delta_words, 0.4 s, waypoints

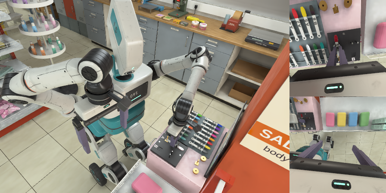R -94 478 338, 0 100 0, -72 0 -69, 128. L 188 766 512, 0 100 0, -60 0 -80, 10. Base. Camera 785, 4 67 74, 100 -6 0

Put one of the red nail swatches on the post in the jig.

R right 0 L up 1 tipaway 0 open 15 B500500500
